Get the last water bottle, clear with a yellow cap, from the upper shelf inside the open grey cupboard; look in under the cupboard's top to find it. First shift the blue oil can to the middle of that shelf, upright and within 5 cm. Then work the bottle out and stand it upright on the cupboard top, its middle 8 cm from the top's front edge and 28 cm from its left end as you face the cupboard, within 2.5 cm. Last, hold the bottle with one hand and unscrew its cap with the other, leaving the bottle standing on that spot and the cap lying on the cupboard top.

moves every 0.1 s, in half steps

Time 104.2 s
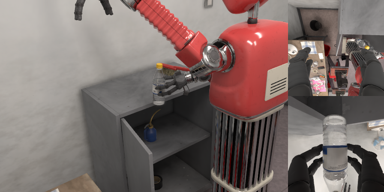C525 R509653598405530497503500400053t519464646i518532646m482531646r482466646e638664621 L441553578504600493583500556126t518574647i518426647m482426647r482574647e488527526

hold
hold
hold
hold
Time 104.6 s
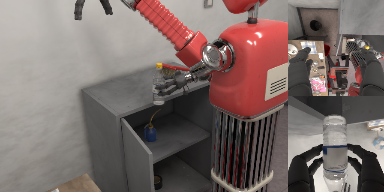C525 R509653597405530497503500400053t519464646i518532646m482531646r482466646e638664621 L441552578504600493583500556126t518574647i518426647m482426647r482574647e488527526

hold
hold
hold
hold
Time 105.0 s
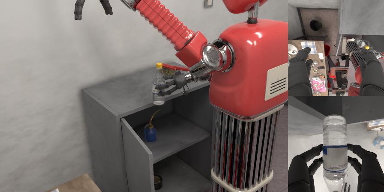C525 R509653597405530497503500400053t519464646i518532646m482531646r482466646e638664621 L441552578504600493583500556126t518574647i518426647m482426647r482574647e488527526

Ri501461484m501464487r501536488
Ri501461484m501464487r501536488
Ri501461484m501464487r501536488
Ri501461484m501464487r501536488
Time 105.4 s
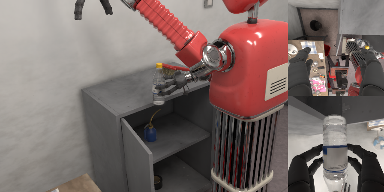C525 R509653597405530497503500400053t519464646i518532646m482531646r482466646e638664621 L441552578504600493583500556126t518574647i518426647m482426647r482574647e488527526

R491490516500504500500i501461484m501464487r501536488 L515504511506506502500t500496500i500504500m500504500r500496500
R474484540500508500500i501461484m501464487r501536488 L535518530513518507500t500493500i500508500m500508500r500492500e488502452
R466482561500514500500i501461484m501464487r501536488 L552530547513528507500t500490500i500510500m500510500r500490500e477514456
R466486581498518499500i501461484m501464487r501536488 L561536559508534503500t500490500i500510500m500510500r500490500e476524485
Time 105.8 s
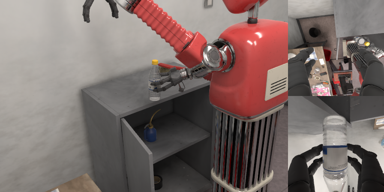C525 R503651608405530504496500400053t519464646i518532646m482531646r482466646e634662622 L449558586500600500590500543113t518565647i518435647m482435647r482565647e486528520

R479494591498522499500i501461484m501464487r501536488 L565540564502538501500t500491500i500510500m500510500r500490500e485520511
R493500599500526500500i501461484m501464487r501536488 L570544567500540500500t500493500i500510500m500510500r500490500e494512523
R499500590500524497500i501461484m501464487r501536488 L571544566501542498500t500495500i500511500m500511500r500489500e499508529
R496498581499522492500i501461484m501464487r501536488 L567544561501544498500t500495500i500511500m500511500r500489500e501508533
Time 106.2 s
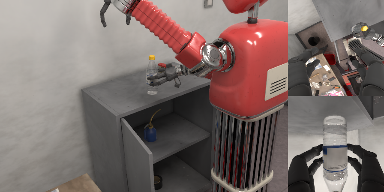C525 R500651629408533520478499402053t519464646i518532646m482531646r482466646e632661624 L464568601500600500599500512092t518556647i518448647m482448647r482552647e484531524

R493510561499518492500i501461484m501464487r501536488 L566550562500546500500t500494500i500511498m500511498r500489498e502512538
R494530533499508494500i501461484m501464487r502536488 L563550563500546500500t500493500i500511493m500511493r500489493e502514541
R499538512500504497500i501461484m502464487r502536488 L563552560501548498500t500492500i500511489m500511489r500489489e503516544
R502530501i501461484m502464487r502536488 L564554558503552500500t500491497i500511486m500511486r500489486e503518544
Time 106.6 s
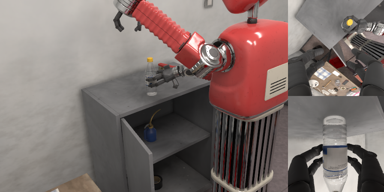C525 R499659636411536526472499404053t519464646i518532646m482531646r482466646e630660624 L478580616500600500597500476067t518547647i518463638m482463638r482537638e485534533

R502518497i501461483m502464487r502536487 L562558557503556500500t500491493i500510490m500510490r500490490e503522547
R503508500i501461484m502464487r502536488 L558560556500560500500t500491491i500504495m500504495r500496495e505524551
Ri502461484m502464487r502536488 L555566554500564500500t500491488i500503498m500503498r500497498e504530552
Ri502461484m502464487r502536488 L553574553501570498500t500491490i500503500m500503500r500497500e503536551
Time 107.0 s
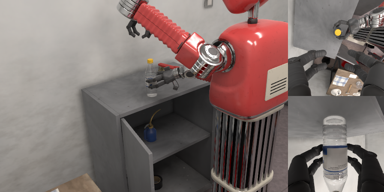C525 R499659636410535526472500404052t518464646i518532646m482531646r482466646e631661623 L491595628500600500575500434048t518534635i518470631m482470631r482530631e486539545

Ri502461484m502464487r502536488 L545578547500576500500t500492495i500501500m500501500r500499500e500540544
Ri502461484m502464487r502536488 L539580538502580501500t500494502i500512495m500512495r500488495e495544541
Ri502461484m502464487r502536488 L529578528503578500500t500505503i500501500m500501500r500499500e491546530
Ri502461484m502464487r502536488 L516570516501572498500t500502498e489542519
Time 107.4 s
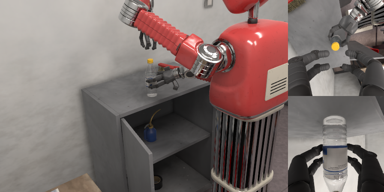C525 R499659636410535526472500404052t518464646i518532646m482531646r482466646e631661623 L498613636500600501526501403039t518531634i518476629m482476629r482524629e486549554

Ri502461484m502464487r502536488 L505546506500552500500t500499496
Ri502461484m502464487r502536488 L504526501500528500500
Ri502461484m502464487r502536488 L503508500500512500500
Ri502461484m502464488r502536488 Lt500494499i500506498m500506498r500494498
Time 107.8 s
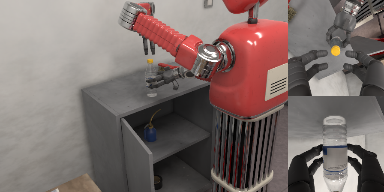C525 R499659636410535526472500404052t518464646i518532646m482531646r482466646e631661623 L499618636500600500505500400039t518528630i518473631m482473631r482527631e484553556

Ri502461484m502464488r502536488 Lt500499500i500500499m500500499r500500499
Ri502461484m502464487r502536488 Li500499500m500499500r500501500
Ri502461484m502464487r502536488
Ri502461484m502464487r502536488
Ri502461484m502464487r502536488
